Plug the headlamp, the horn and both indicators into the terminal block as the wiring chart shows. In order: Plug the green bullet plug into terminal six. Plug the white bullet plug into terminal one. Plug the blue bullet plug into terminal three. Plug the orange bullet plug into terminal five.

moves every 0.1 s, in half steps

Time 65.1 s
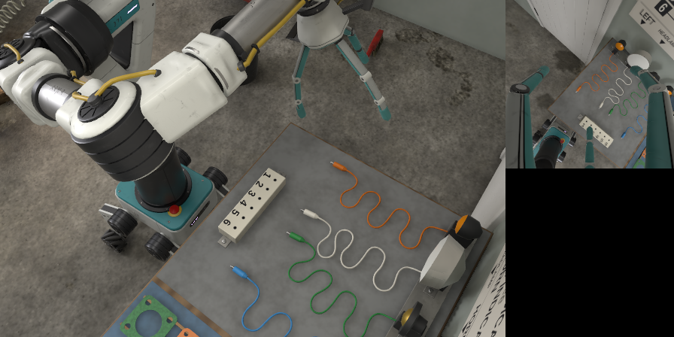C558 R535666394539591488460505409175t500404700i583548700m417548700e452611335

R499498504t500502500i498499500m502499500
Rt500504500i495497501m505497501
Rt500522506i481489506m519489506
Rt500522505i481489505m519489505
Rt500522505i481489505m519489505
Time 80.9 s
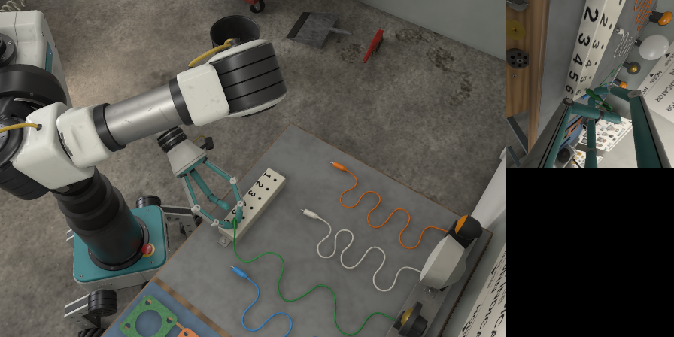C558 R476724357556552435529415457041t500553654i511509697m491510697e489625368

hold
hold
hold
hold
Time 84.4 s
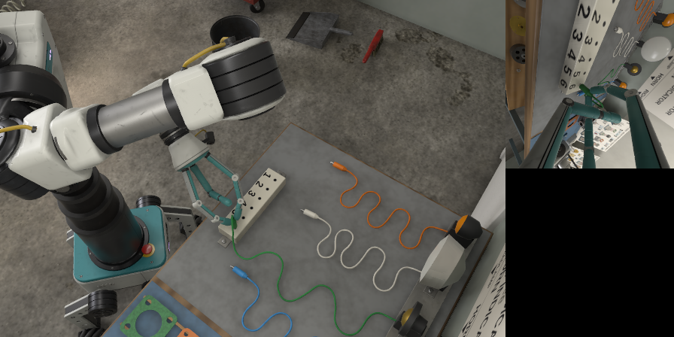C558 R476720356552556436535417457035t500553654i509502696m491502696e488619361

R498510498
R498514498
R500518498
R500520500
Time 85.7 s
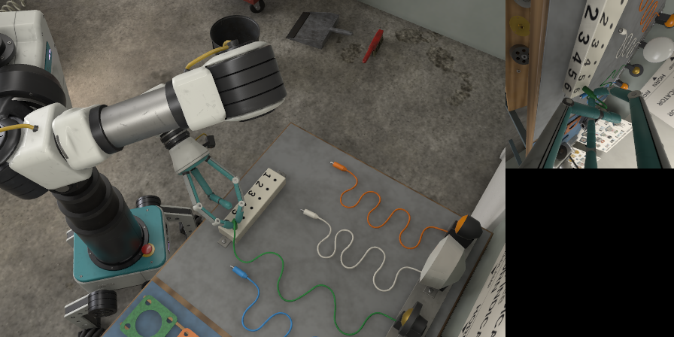C558 R476723356553555435535417457044t500553654i512511696m489511697e489622363

Ri509504498
Ri505502500m493502500
Ri500498502m501498501
Ri497496503m503496502
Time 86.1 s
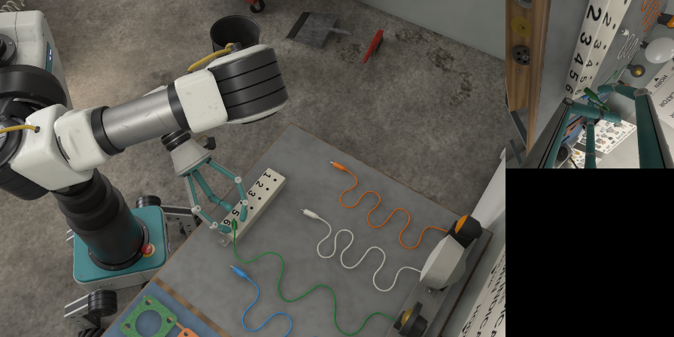C558 R476724356552556436535417457053t500553654i518513697m481513697e489623363

Ri497496503m504496502
Ri498497502
Rm501498501
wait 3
Ri494496500m506497500
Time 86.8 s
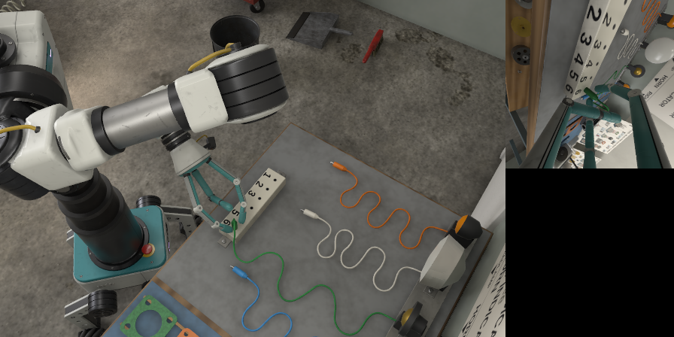C558 R476724356552556436535417457047t500553654i516509699m484509699e489623363

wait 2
Ri497499500m503498500
Ri496498499m505498499
Ri494498499m507497499
Ri493497498m508496498
Ri491497498m509496498
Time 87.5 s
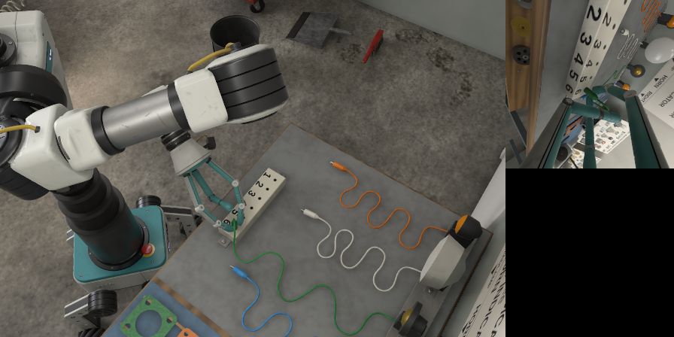C558 R476724356552556436535417457038t500553654i510505700m490505700e489623363

Ri490496497m510496496
Ri489496496m511496495
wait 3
R498492500
R500486498
hold
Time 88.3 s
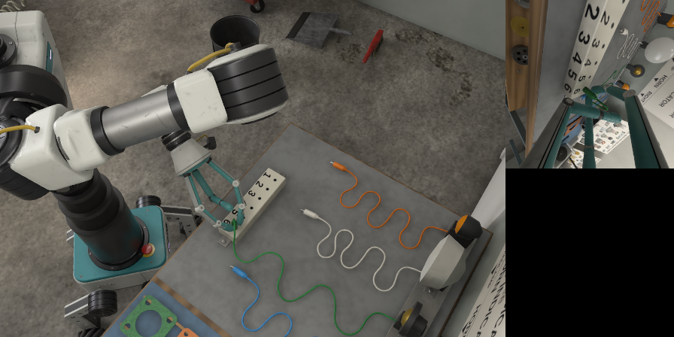C558 R477724356552556436536417457037t500553654i510503700m490503699e489622362

hold
R498492502
hold
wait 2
Ri509506500m490506500
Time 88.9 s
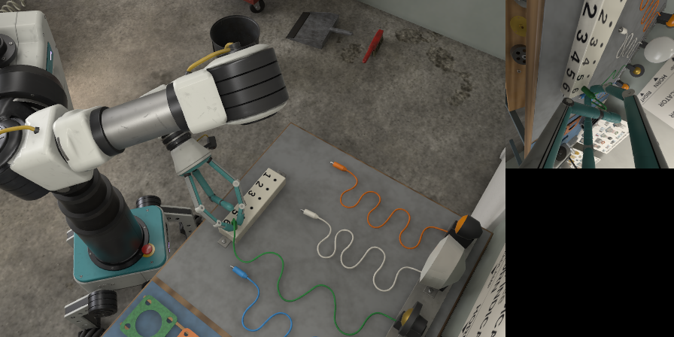C558 R477723355552556436536417457037t500553654i510501699m490501699e488621361

Ri509506499m491505499
hold
Ri504503500m497503500
Ri499501501m502502501
Ri497501501m503502501
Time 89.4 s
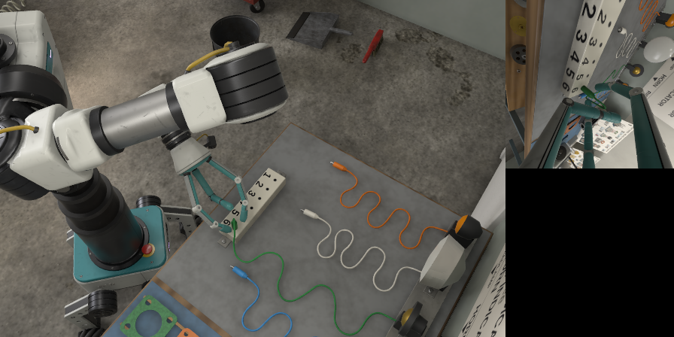C558 R477723356552556436535417457050t500553654i519508699m481508698e488621361

Rm503501501
hold
hold
hold
R496460511500500502500i499501500
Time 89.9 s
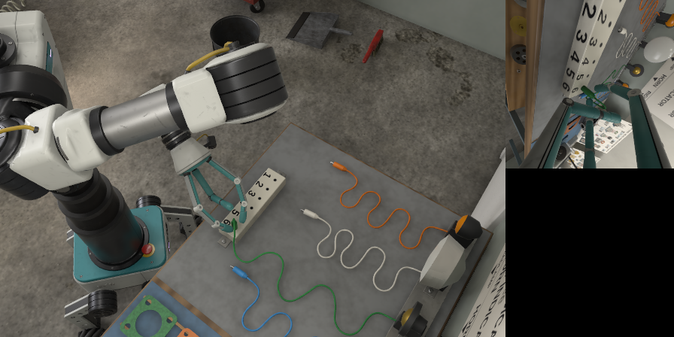C558 R477723356552556436536417457047t500553654i516508699m484509699e488621361

R496424522501498506500
R506406525505496519500
R517414521509494530500
R530428515511494539500
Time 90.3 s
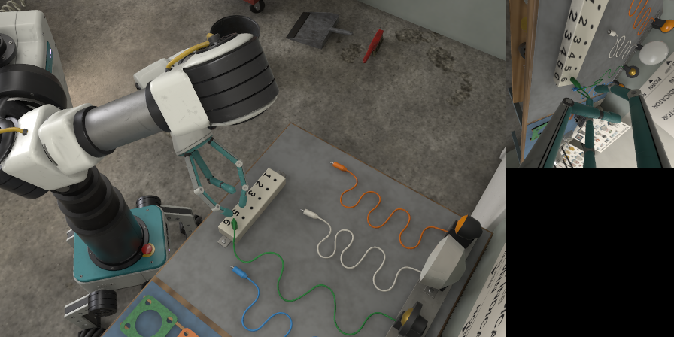C558 R478710359547563438546423455046t500553654i515509699m484509699e485609351

R540438513513494543500
R553444511516494546500
R563450509518494546500
R574460507520496548500
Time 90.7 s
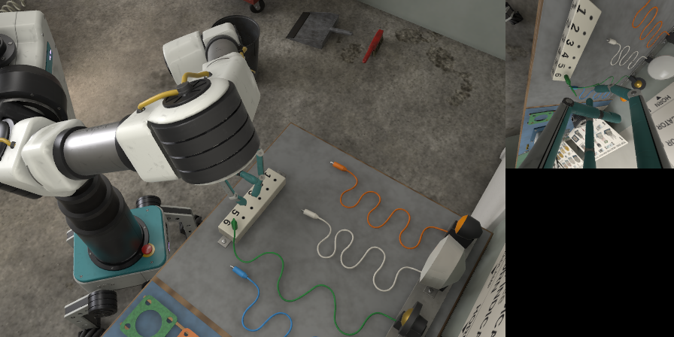C558 R486702361530579446565442451046t500553654i515509699m484509699e478603327

R584468505524496549500e473528390
R597478503528496550500e479538401
R606488498534496549500e486552416
R613504494542496550500e495568426
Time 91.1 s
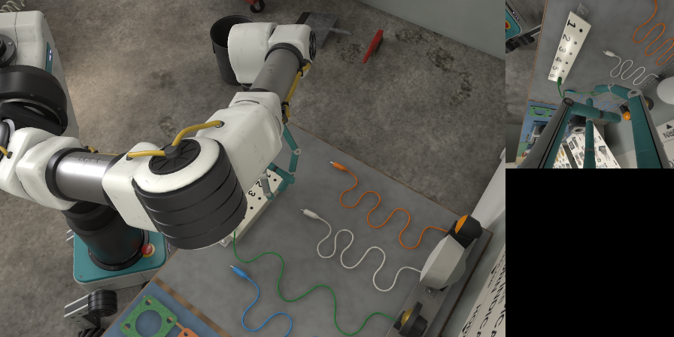C558 R500700363506591460578471445046t500553654i515509699m484509699e475608310

R616518490548498549500e501578437
R614534486555496546500
R608550485557496543500
R594564484562494539500
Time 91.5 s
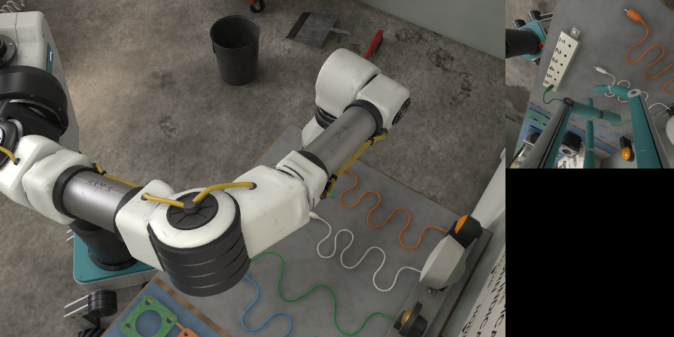C558 R517706363479597489582511443046t500553654i515509699m484509699e476621302

R578576483563492535500
R557582486558492529500
R537582488551492523500
R519560493534494514500
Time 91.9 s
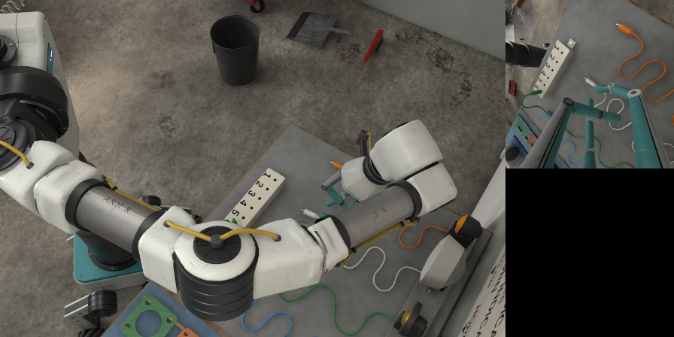C558 R525719362462591517579542455046t500553654i515509699m484509699e479638300

R507532497
hold
hold
hold
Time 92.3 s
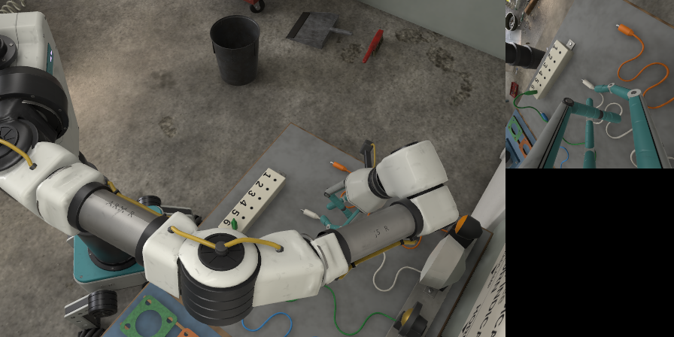C558 R526722362461589522579545458046t500553654i515509699m484509699e479642299

hold
hold
R482512509503500507500
R471528517506500511500e503520505
R464544520509500516500
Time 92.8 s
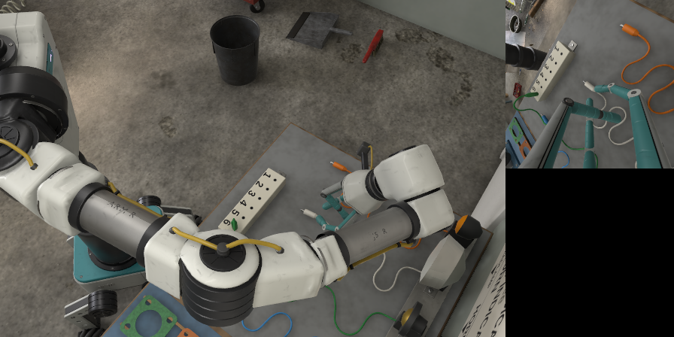C558 R523725364457587523577549459046t500553654i515509699m484509699e479644300

R469550517509500518500
R478544512
R489532506
R495520503502500502500
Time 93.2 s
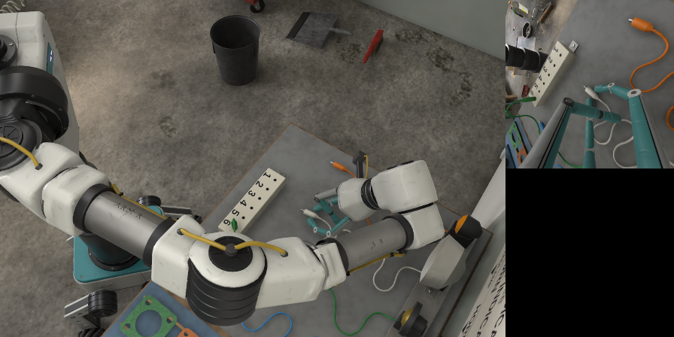C558 R520732366451583526573555461046t500553654i515509699m484509699e480648301

R496512501
hold
Ri501501501m501502501
Ri501503502m502504501
Ri502504503m502506502
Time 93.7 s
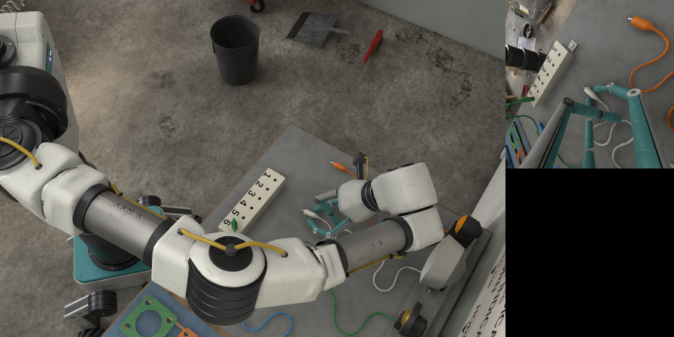C558 R520732366451583527573556461045t500553654i515508699m484507699e480649301

Ri502505503m502507502
Ri503506503m503509502
Ri482491493m519493493
hold
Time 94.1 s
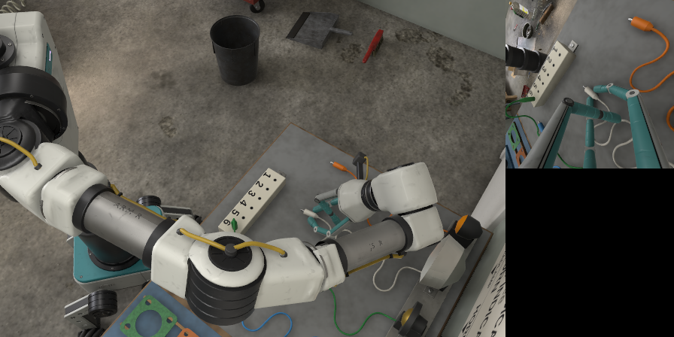C558 R520732366451583527573556461039t500553654i511505699m490506698e480649301

Rm514493494
Ri487501496m510501498
Ri487502497
Ri488502497
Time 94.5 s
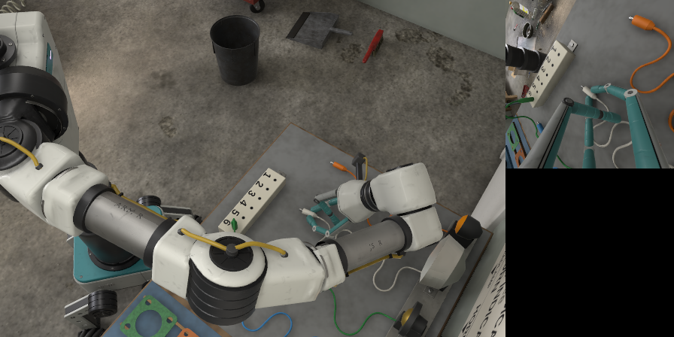C558 R519733366451583527573556461037t500553654i510503698m490504698e480650301

hold
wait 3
R495460503491502494500
R492422509478504488500
R485386518463506477500e494408499
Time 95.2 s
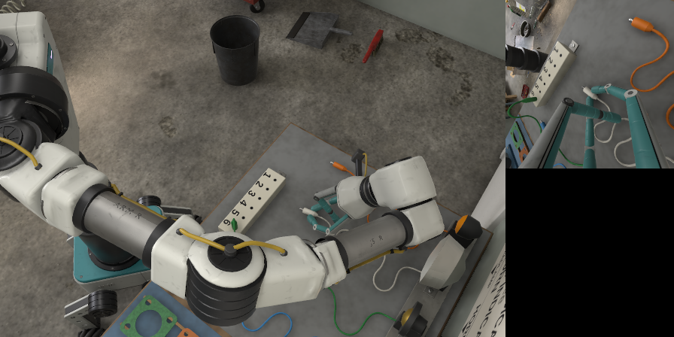C558 R519728366453585523574552458038t500553654i510504698m489507699e480646300

R475376526451508469500e498390514
R467380535442508463500e497378530
R460392542436506458500e501382549
R453408549437504454500e504384570
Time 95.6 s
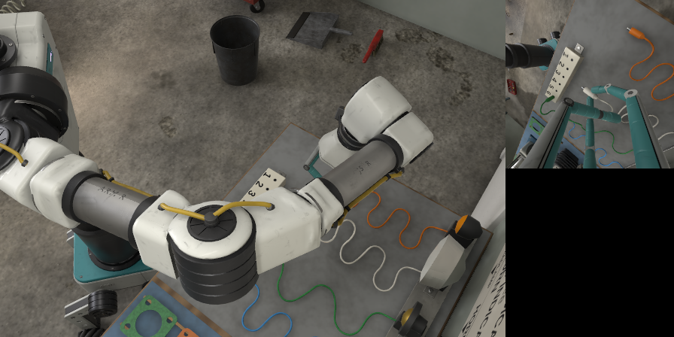C558 R516710369471596498579523444038t500553654i510504698m489507699e479627304

R448426554440504451500e505394584
R443446557443502445500
R439468558448502440500
R439490558452502437500
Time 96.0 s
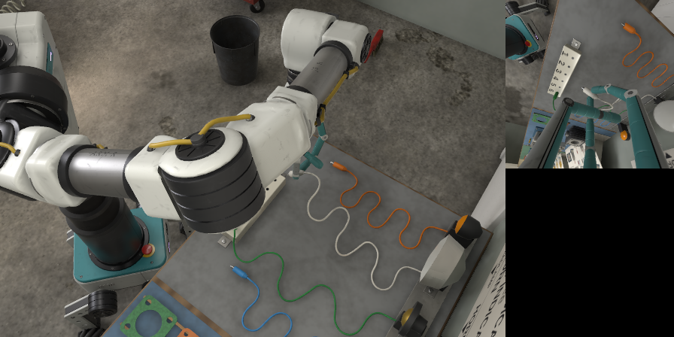C558 R510701376500594466579479442038t500553654i510504698m489507699e480610320

R440508554459502436500
R445528549465502435500
R450542544471504436500
R457556535475504437500
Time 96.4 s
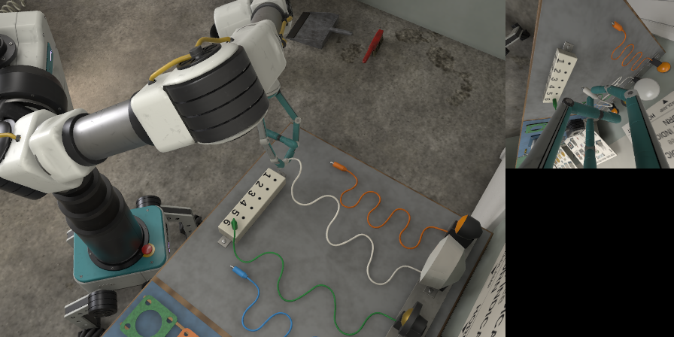C558 R503703382531579447563441450038t500553654i510504698m489507699e481602344

R464568530480506440500
R471580523483506446500
R479584517488506455500e507568635
R486564510493504470500e502552594
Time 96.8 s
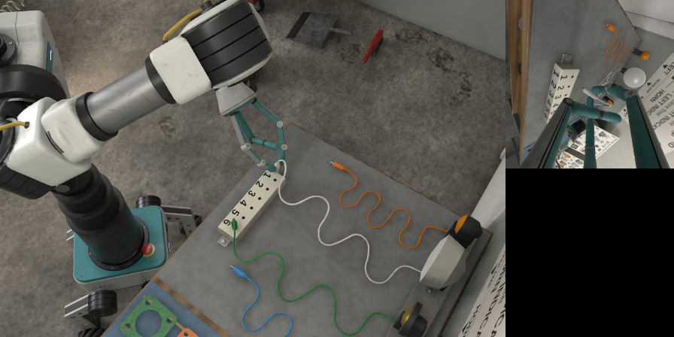C558 R499714386551559437540420456038t500553654i510504698m489507699e482609370

Re500530549
hold
hold
R498500502
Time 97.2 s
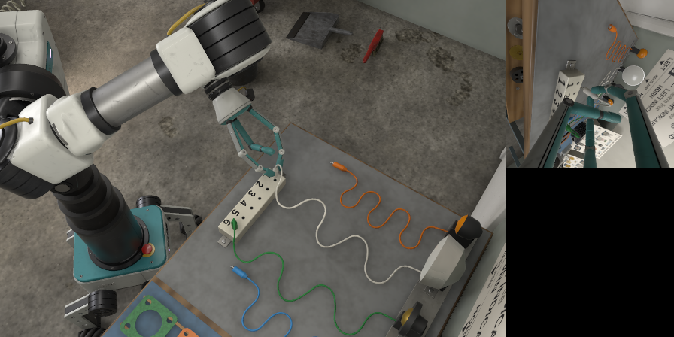C558 R499718386554555436533416456038t500553654i510504698m489507699e482613376

hold
hold
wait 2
R496500501501500496500
R496506501504500491500
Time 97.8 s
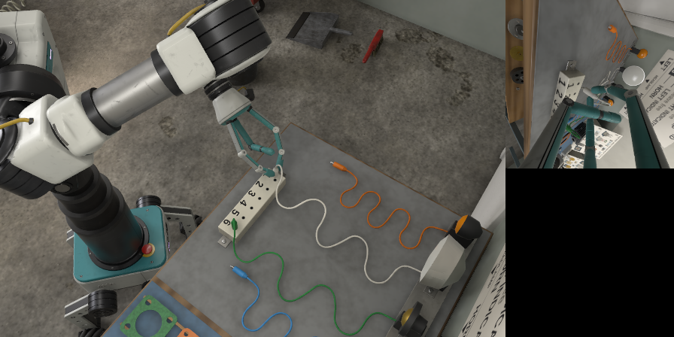C558 R499719386554555437533416456038t500553654i510504698m489507699e482613377

R493510503505500485500
R495512503504500487500
R495512503
R498512502
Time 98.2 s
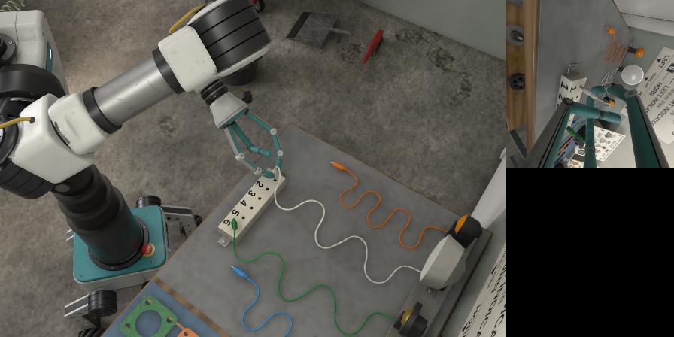C558 R499721387558553438528416454038t500553654i510504698m489507699e482615379

R498512502
R497512504
R495512503
R495512503
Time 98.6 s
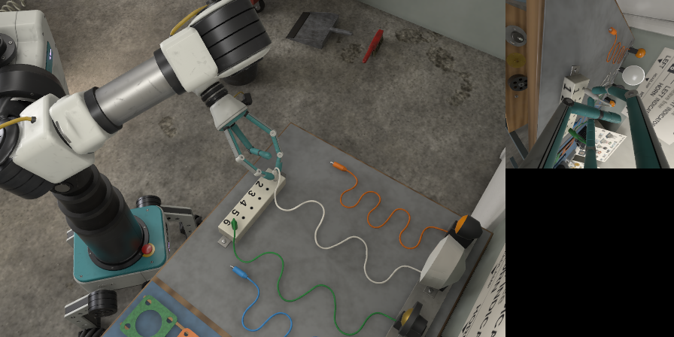C558 R498723387558552438527415454040t500553654i510506698m489510699e482617380

R498512502
R498510502
R498498502500500500500
hold
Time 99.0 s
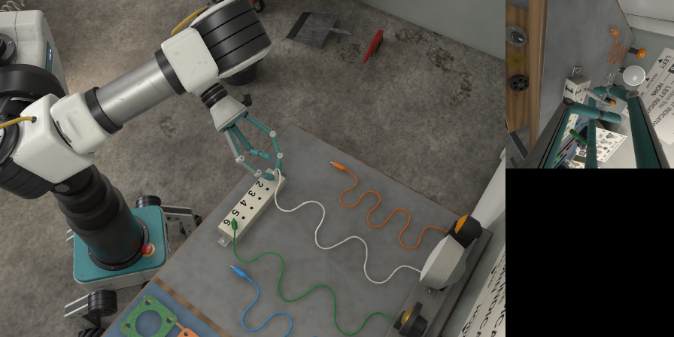C558 R498723387558552438527415454041t500553654i510508698m489511699e483618381

hold
R498498500
R498498500
hold
Ri504502500m498501500
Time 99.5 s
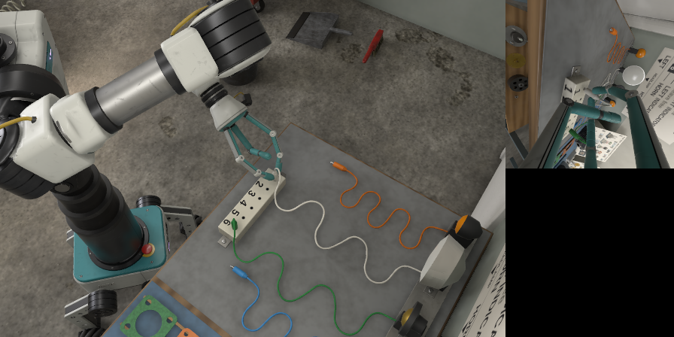C558 R498723387558552438527415454040t500553654i510507698m489510699e482617381

Ri508505500m496503500
Ri510506500m495504500
Ri507504500m497502500
Ri500500501m499498500
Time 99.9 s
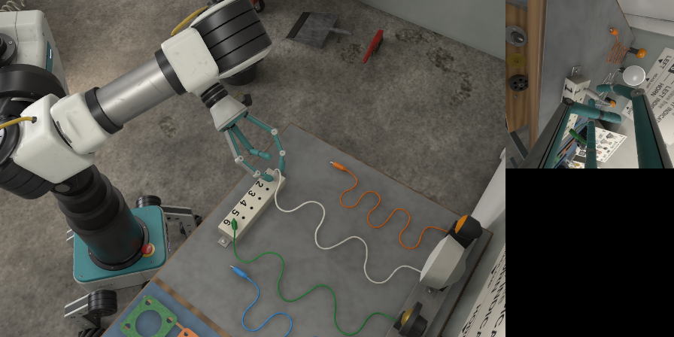C558 R498723387558552438527415454051t500553654i519512698m485513699e483617381

Ri496497501m500496500
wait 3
Rm500499500
hold
hold
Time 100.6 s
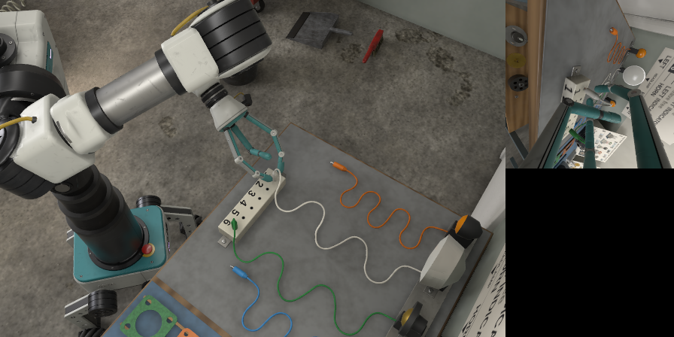C558 R498723387558552438527415454046t500553654i515509699m484509699e483617381

R500484498498502512500
R503474494494502521500
R505474493495502519500
hold
